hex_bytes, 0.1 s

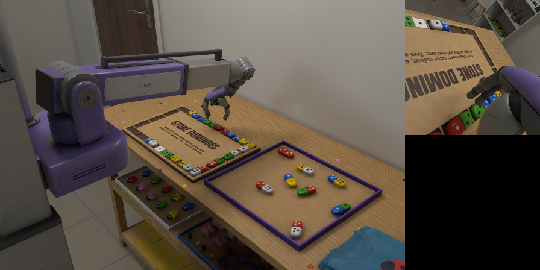R 5 799 1559, 3 100 8, -92 0 39, 54, tips 15 13 122, 24 82 123, 6 82 123, -9 32 78, -18 33 70. Base. Camera 883, -3 49 87, 100 6 0

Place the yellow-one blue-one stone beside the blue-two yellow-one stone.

8796E17F482181D9D8694800800800800800800800800800800800800800800800800800800
